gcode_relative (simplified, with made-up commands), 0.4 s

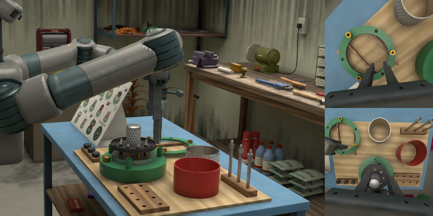R 579 -17 224, -1 0 -100, -12 -99 0, 49. L 694 209 61, 0 0 -100, -53 -85 0, 33. Base. Camera -116 -1632 646, 40 89 -22, 92 -40 4

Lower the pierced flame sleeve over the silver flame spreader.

T1 G91 G1 X78.1 Y-24.9 Z-48.4 A0.0 B0.0 C0.0 S22.3
